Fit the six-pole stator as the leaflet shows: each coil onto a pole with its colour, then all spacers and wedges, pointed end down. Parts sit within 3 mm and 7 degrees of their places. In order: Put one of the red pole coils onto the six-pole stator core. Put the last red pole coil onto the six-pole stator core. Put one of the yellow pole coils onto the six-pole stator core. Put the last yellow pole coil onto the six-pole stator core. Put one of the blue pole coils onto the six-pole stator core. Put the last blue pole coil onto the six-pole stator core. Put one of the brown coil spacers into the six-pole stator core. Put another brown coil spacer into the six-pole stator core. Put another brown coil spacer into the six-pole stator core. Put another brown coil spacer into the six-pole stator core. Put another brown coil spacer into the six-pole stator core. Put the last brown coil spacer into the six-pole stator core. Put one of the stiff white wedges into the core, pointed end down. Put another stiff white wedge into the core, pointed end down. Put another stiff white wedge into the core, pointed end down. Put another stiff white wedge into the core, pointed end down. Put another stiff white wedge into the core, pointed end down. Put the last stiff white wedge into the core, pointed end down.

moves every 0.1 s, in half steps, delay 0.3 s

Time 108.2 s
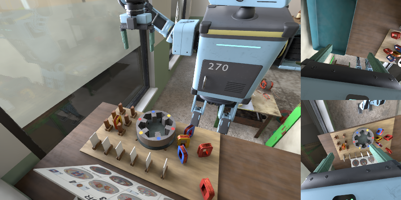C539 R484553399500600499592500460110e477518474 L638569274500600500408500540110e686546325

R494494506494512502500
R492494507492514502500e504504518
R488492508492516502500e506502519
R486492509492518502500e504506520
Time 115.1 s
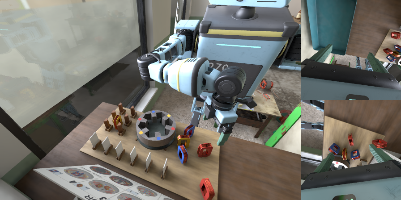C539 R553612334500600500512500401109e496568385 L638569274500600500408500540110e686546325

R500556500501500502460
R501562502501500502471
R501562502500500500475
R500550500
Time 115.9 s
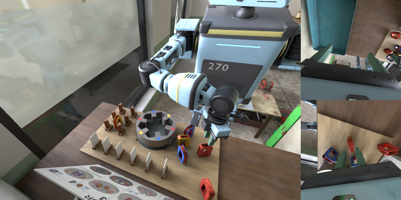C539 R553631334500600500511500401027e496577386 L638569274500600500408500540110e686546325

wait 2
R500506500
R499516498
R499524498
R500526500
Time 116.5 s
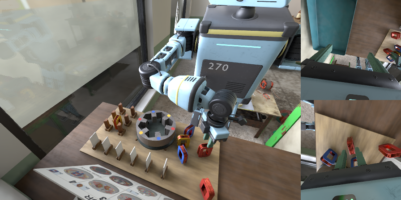C539 R553632334500600500511500401027e496578386 L638569274500600500408500540110e686546325

R500522500
R499516498
hold
hold
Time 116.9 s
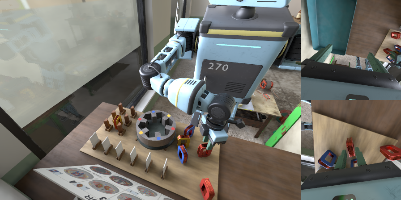C539 R553637334500600500511500401027e497581386 L638569274500600500408500540110e686546325

R500500500500500500482
hold
hold
hold
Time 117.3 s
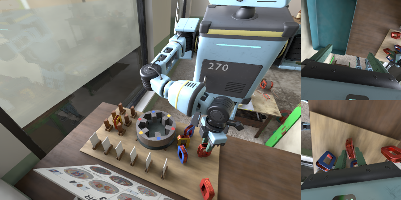C539 R553639333500600500511500401027e497581386 L638569274500600500408500540110e686546325

hold
hold
R500482500
R500460500
R500430500
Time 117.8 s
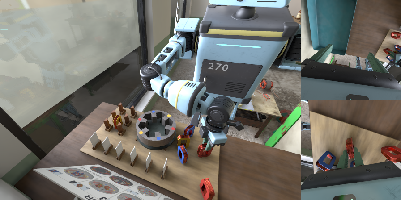C539 R553639333500600500511500401019e497581386 L638569274500600500408500540110e686546325

R498410501500502500500
R495404504500508500500
R486414509500520500500
R467440521500542500500
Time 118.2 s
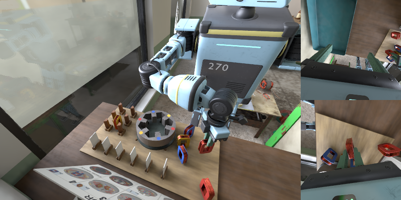C539 R553626334500600500511500401019e496575386 L638568274500600500408500540110e686546325

R451466532500560500500e456480533
R441486540500572500500
R439494540500576500500
R439498540500576500500
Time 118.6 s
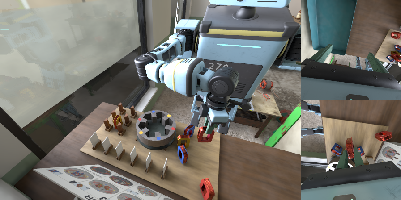C539 R546612338500600500482500402019e490568390 L638569274500600500408500540110e686546325

R439500540500576500500
R439500540501578502500
R439498540503578501500
R439498540500578500500
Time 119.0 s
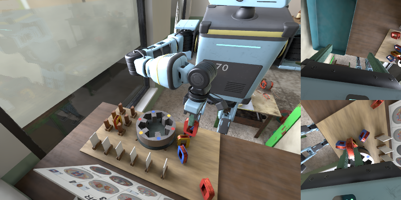C539 R533612347500600500432500427019e479568401 L638569274500600500408500540110e686546325

R440498542500578500500
R440498542500578500500
R441502540501576502500
R444512537501570502500e475498560
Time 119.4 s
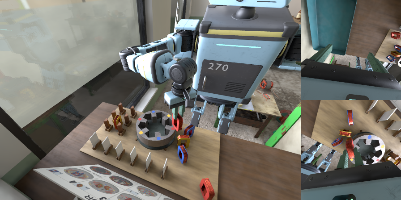C539 R520612355500600500403500477019e471569414 L638569274500600500408500540110e686546325

R451526532500562500500e480502555
R469548522500544500500e489514539
R489568512502522499500e497526518
R501574502500508500500
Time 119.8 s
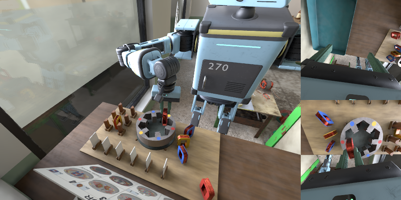C539 R508615363500600500404500529019e465569427 L638569274500600500408500540110e686546325

R506576498
R505554496
R504534499
R502516499
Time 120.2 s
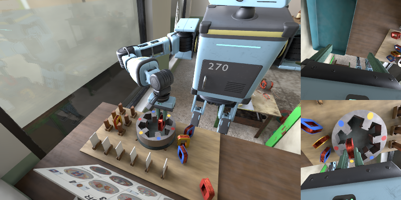C539 R507630364500600500408500539019e465575429 L638569274500600500408500540110e686546325

R500504500
hold
hold
hold
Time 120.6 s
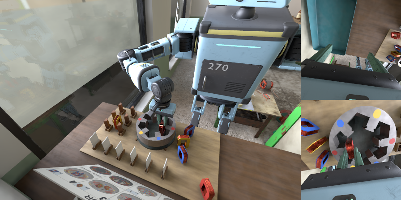C539 R507635364500600500408500539019e466578429 L638569274500600500408500540110e686546325

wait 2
R502500499
R504504499500502500500
R506508498
R506508498
R507504496
R509500495
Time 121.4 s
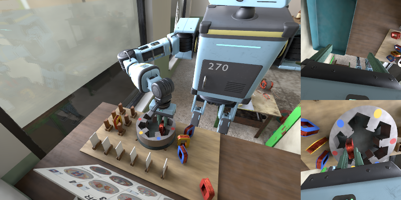C539 R508636364500600500408500539019e466578429 L638569274500600500408500540110e686546325

R510500497
R510500497
R511500496
R511500496
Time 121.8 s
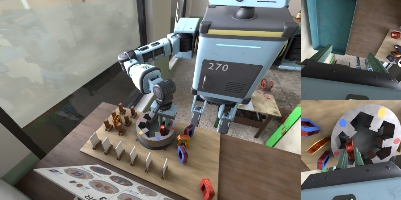C539 R509637363500600500408500539019e466579427 L638569274500600500408500540110e686546325

R511500496
R510500497
R510500497
R511500496
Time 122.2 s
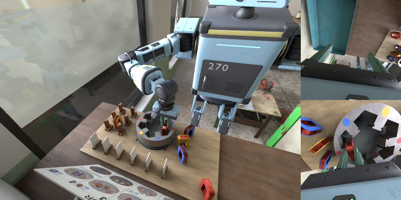C539 R512637362500600500408500539019e467579425 L638569274500600500408500540110e686546325

R511500496
R511500496
R510500497
R508500498
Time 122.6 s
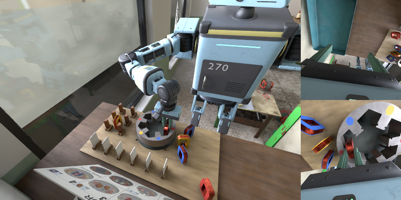C539 R514637361500600500408500539019e468580423 L638569274500600500408500540110e686546325

R506500498
R504500499
hold
hold
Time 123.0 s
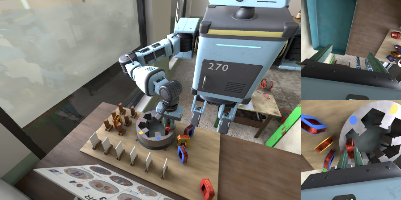C539 R515637361500600500408500539019e469580422 L638569274500600500408500540110e686546325

hold
hold
R500498500
hold
hold
hold
R500500500500500500510
R500500500500500500506
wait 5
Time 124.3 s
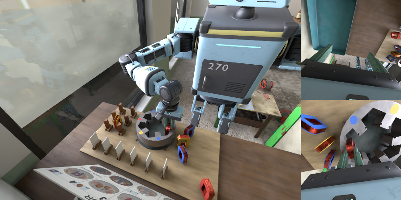C539 R515637361500600500408500539019e469580422 L638569274500600500408500540110e686546325

hold
R502484499
R503466497
R509460482500496500500
R516464464500492500500
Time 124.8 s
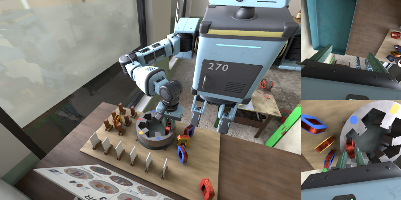C539 R515637361500600500408500539025e469580422 L638569274500600500408500540110e686546325

R526478437500486500500
R533494414500480500500
R539502404500478500500
R540502401498478501500
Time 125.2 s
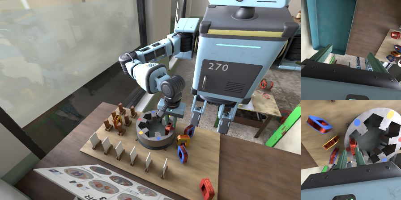C539 R518629355500600500407500536025e472577414 L638568274500600500408500540110e686546325

R540500401498478501500
R540502401498476501503
R540502401498476501500
R540502401498478501500
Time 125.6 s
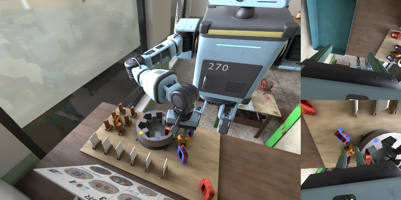C539 R526629335500600500402500520025e484577396 L638569274500600500408500540110e686546325

R539502404498478501500
R535502411498480501500
R530502421498482501500
R525504433498484501500
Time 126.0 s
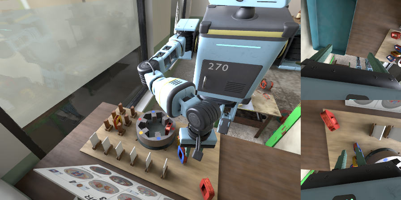C539 R535629314500600501400500503028e503575381 L638569274500600500408500540110e686546325

R521508447498488501500
R512514465498492501500
R505518482
R499514492
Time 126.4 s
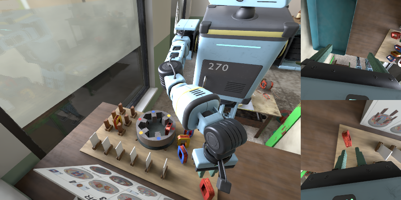C539 R541630298501600501400501490028e524572372 L638569274500600500408500540110e686546325

hold
hold
hold
hold
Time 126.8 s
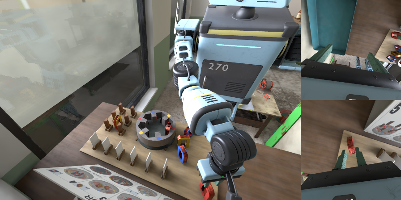C539 R542633295501600500401501488028e531573371 L638569274500600500408500540110e686546325

R500508500
R500516500
R501524502500498500500
R499526503
R498522501
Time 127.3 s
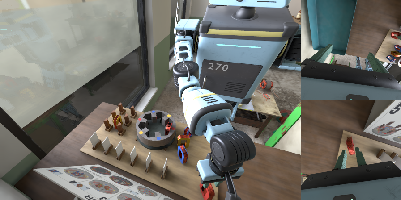C539 R542634295500600500401500488028e531573371 L638569274500600500408500540110e686546325

R500516500498500501500
hold
R498504501
hold
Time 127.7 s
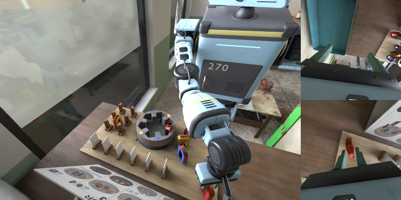C539 R542639295500600500401500487028e531576371 L638569274500600500408500540110e686546325

R500500500500500500482
hold
hold
hold
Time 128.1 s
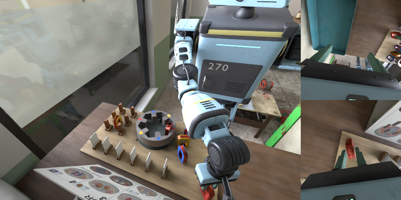C539 R542639295500600499401500487026e531576371 L638569274500600500408500540110e686546325

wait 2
R500482500
R500462500
R499432498
R501410502
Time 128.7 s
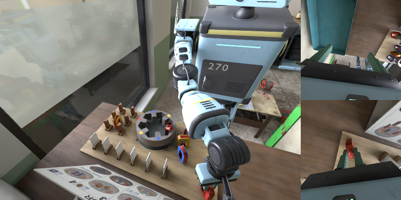C539 R542639295500600499401500487019e530576371 L638569274500600500408500540110e686546325

R498404507
R490414516502502499500
R477442534502508499500
R464468553500512500500
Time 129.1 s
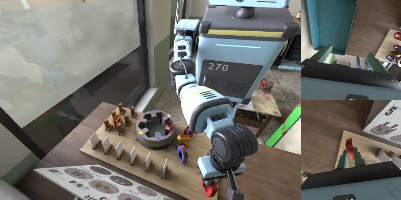C539 R542624295500600499401500487019e525567371 L638568274500600500408500540110e686546325

R452486572500514500500
R445494585502516499500
R442500590501518497500
R442502590501520497500
